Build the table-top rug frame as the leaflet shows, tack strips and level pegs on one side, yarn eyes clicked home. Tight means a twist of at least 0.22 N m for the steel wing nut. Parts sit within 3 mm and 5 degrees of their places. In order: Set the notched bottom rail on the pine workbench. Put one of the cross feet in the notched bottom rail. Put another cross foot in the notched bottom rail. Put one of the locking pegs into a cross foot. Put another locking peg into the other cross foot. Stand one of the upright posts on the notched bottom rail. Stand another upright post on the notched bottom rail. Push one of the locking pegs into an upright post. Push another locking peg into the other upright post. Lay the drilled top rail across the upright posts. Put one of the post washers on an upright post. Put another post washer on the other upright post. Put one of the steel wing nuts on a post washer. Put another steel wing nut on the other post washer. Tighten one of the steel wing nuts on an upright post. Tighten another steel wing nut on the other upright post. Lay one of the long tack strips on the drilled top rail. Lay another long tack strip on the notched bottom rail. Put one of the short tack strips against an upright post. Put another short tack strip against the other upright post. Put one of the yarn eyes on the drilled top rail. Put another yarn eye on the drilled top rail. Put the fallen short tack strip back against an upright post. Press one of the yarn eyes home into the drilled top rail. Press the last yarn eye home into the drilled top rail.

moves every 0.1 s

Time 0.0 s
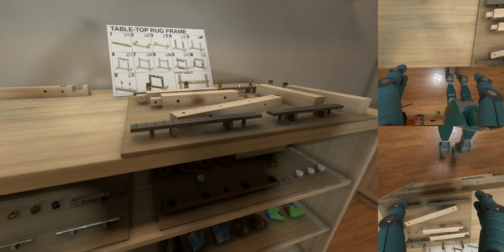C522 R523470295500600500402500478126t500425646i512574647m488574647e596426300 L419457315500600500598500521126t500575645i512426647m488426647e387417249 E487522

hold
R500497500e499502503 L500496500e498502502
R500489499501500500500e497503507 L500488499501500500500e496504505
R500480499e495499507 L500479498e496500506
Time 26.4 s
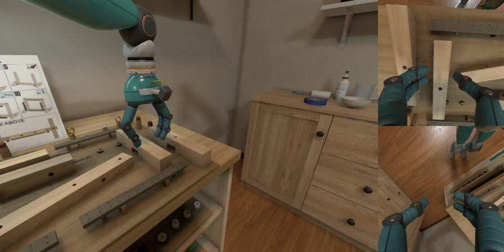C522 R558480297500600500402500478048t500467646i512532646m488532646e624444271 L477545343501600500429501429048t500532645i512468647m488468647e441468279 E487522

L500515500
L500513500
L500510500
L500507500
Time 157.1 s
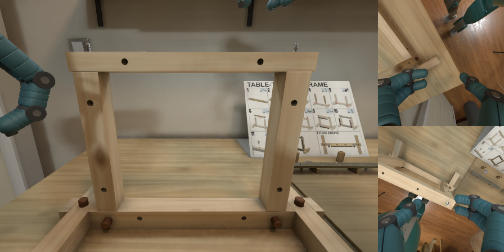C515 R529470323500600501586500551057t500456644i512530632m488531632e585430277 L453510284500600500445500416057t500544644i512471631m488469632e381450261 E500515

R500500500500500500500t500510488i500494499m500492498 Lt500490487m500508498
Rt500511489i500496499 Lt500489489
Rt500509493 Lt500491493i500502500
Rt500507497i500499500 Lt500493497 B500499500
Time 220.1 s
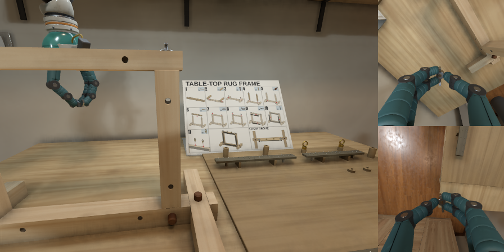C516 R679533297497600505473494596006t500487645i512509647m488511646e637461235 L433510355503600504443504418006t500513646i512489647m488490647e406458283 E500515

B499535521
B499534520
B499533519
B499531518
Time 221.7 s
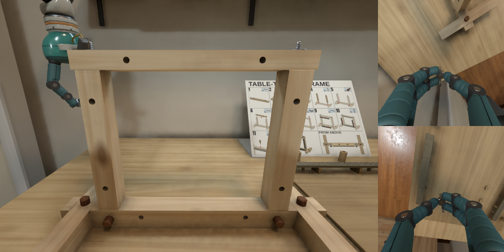C515 R679533297497600506473494596006t500487645i512509647m488511646e637461235 L433510355503600504443504418006t500513646i512489646m488491646e406458283 E500515

R470487504500490500500 L512476486500492500500
R456481506501486499500 L518464478501488500500
R448478507501483499500 L522461473500484500500
R444476508501481500500 L526459470500482500500
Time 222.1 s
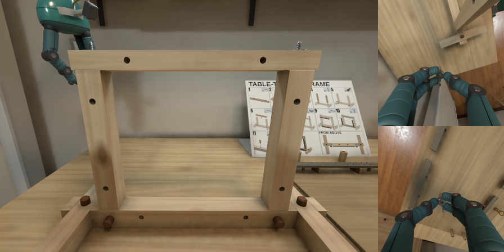C515 R659524300498600506451493587006t500487645i512509647m488511646e638454227 L442494345502600505462505408006t500513645i512489646m488490647e402452280 E500515

R444477508500481500500 L527462468500482500500m500505498e498477492
R444477509500481500500 L529464466500481500500e500477492
R444476508500481500500 L531467465500479500500t500492497i500508497m500506498e502479493
R444477508500481501500 L533474463500477500500
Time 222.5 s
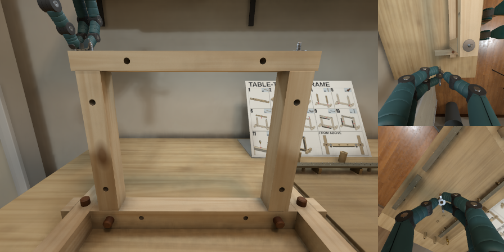C515 R634514303497600506428494569006t500487645i512509647m488511646e637450225 L455480330500600506491506401006t500513645i512489646m488490647e402442276 E500515

R444477509501481501500 L533479462500477500500
R444476509501481500500 L529490466501480500500
R443476508501481500500 L523501473500484500500
R443476509500482500500 L513508485499491499500
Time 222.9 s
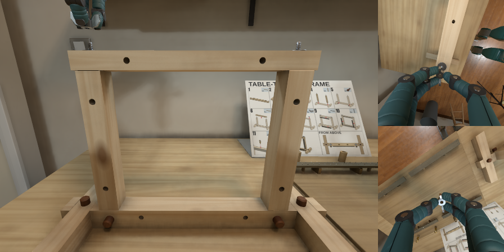C515 R612505306496600506413493548006t500487645i512509647m488511646e636450231 L465476317498600506516507401006t500513645i512489646m488490647e404437276 E500515

R444476509500482500500e492500529 L504508496
R444477509500481500500e488498532 L500506501
R444476508501481500500 L499502501500500500500
R443476508501481500500 L500500500
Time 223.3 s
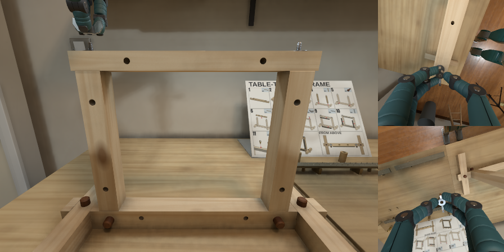C515 R585493310495600506402494518006t500487645i512509647m488511646e631450244 L466478316498600506518506402006t500513645i512489646m488490647e404438276 E500515

R444477508500481500500
R444477509500481500500
R444476509501482500500e470492537
R444476508501482500500e466488535
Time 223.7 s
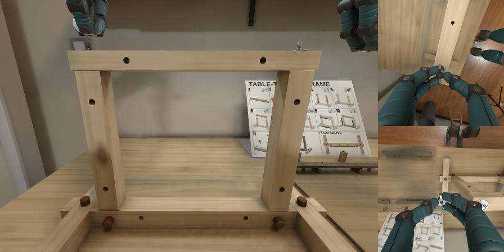C516 R563484313494600505400494494006t500487645i512509647m488511646e619449262 L466479316498600506518506402006t500513645i512489646m488490647e404438276 E500515

R446477507501482500500
R451484506501483500500
R461491505500486500500e472487517
R479501504500492500500e486489506
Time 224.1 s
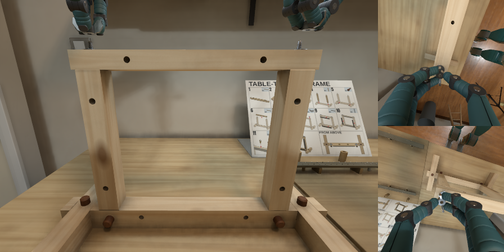C516 R541476315494600504406495467006t500487645i512509647m488511646e605444273 L466478316498600506518506402006t500513645i512489646m488490647e404438276 E500515

R494506501e498499501
hold
hold
R500500500
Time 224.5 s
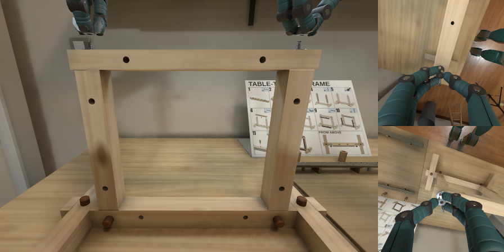C515 R541478316493600504406495467006t500487645i512509647m488511646e604443274 L466478316498600506518506402006t500513645i512489646m488490647e404438276 E500515

hold
hold
hold
R501502502496500501500 L500502502499500500500
R501503503493500501500 L499505503497500499500
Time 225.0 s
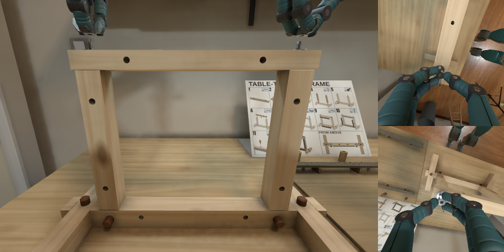C515 R541479316493600502406494467006t500487645i512509647m488511646e604444274 L466479316499600506518506402006t500513645i512489646m488490647e404438276 E500515

R500504502495500500500 L499506503
R499503501498500500500 L499504501
R500502500 L500502499
R500502499
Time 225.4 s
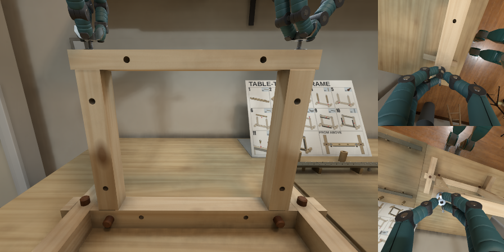C515 R541480316492600497406492467006t500487645i512509647m488511646e602445276 L466480317499600503518503402006t500513645i512489646m488490647e404439276 E500515

L501501500
hold
R500501501 L500501501
hold
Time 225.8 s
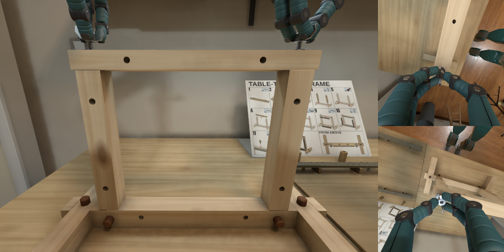C515 R541480316492600497406492467006t500487645i512509647m488511646e603445276 L466481317499600503518503402006t500513645i512489646m488491647e404439277 E500515

R501500500 L499501501
R501500500 L499501500
L499501499
R500500499 L500500499
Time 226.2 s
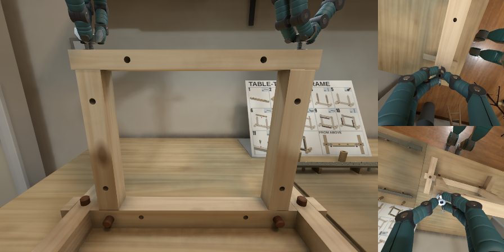C515 R541481316492600497406492467006t500487645i512509647m488511646e603445275 L466481317499600503518503402006t500513645i512489646m488491647e404440276 E500515

R500502499 L501501500
R500503500 L501503500
hold
hold
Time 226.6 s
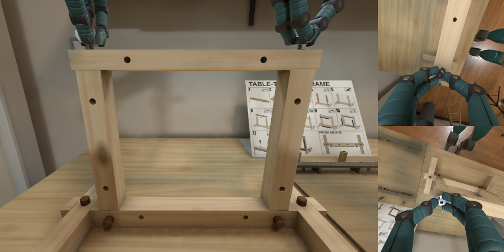C515 R541481316492600497406492467006t500487645i512509647m488511646e603446275 L466482317499600503518503402006t500513645i512489646m488491647e404440277 E500515

hold
hold
hold
R500502500 L500502501
R500503500500504500500 L500503501500504500500
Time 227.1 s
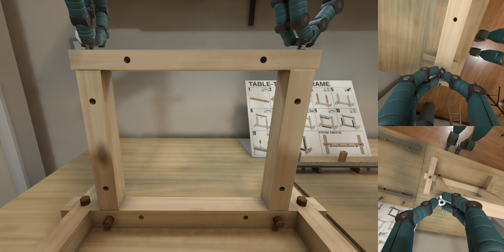C515 R541482316492600497406492468006t500487645i512509647m488511647e603446275 L466482317499600503517503402006t500513645i512489646m488491647e404440277 E500515

R500503500500524500500 L500503500500524500500e497502499
R499501499500545500500 L499501500500545500500
R499501498500555500500e503490494 L499501500500555500500t500494497i500506498m500502499
R499501499500557500500 L499501500499557500500
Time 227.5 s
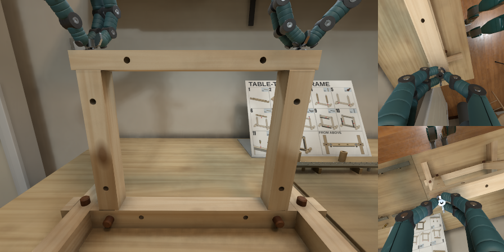C515 R540482316493600502406492532006t500487645i512508646m488511647e604444274 L466483317502600503454504411006t500513645i512489646m488491646e403442277 E500515

R500500499500557500500 L500501500499557500500t500493497m500503499
R500501499499557500500 L500501501500557500500t500494498m500502499e500507503
R499500500500557500500e497489497 L500500502500557500500t500493497m500503499
R498500500500557500500 L500500502500557500500t500492497i500507497m500504499e501501501
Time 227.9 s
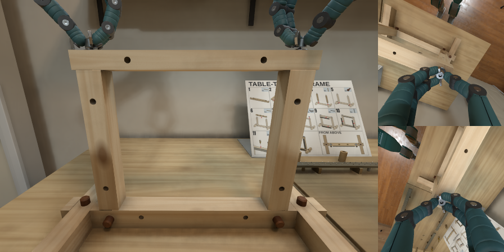C515 R540482316497600506462493592006t500487645i512508646m488511647e604440272 L466483317504600501403504476006t500513645i512489646m488491646e403446278 E500515

R498500500500557500500m500493497 L501501501500557500500t500491497i500508497e502498501
R499501500500557500500 L501501501500557500500t500494498i500506498m500502500
R500500501500557500500e493489499 L501500501500557500500t500493497i500506498m500502499e504496501
R500500502500557500500 L501500501500557500500t500492497i500507498m500503499
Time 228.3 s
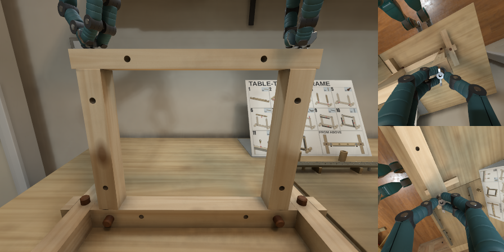C515 R540482316502600505535494594006t500487645i512508646m488511646e601435272 L466482318504600498413504549006t500513645i512489646m488491647e404445279 E500515

R499500502500557500500 L502500500500557500500t500491496i500508497m500504498e505494500
R499500501500557500500 L502501500500557500500t500494498i500506498m500502499e505494501
R500500501500557500500 L502500500500557500500t500493497i500507497m500502499e505494501
R501500501500557500500 L502500500500557500500t500494498e504496501
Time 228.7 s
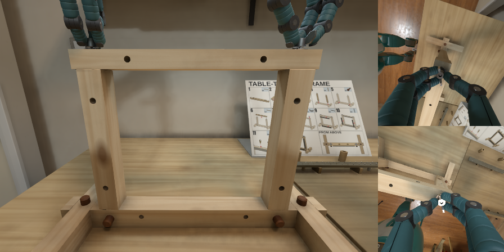C515 R540482316505600501594495535006t500487645i512508646m488511646e598432273 L466483318501600496479504598006t500513645i512489647m488491646e406443279 E500515

R501500501501557500500 L502500500500557500500t500493497
R501500501501554500500e495492498 L501500499500554500500t500494498e503503502
R501500501500539500500 L501500499500540500500
R501500501500524500500e493484494 L501500499500524500500t500493497
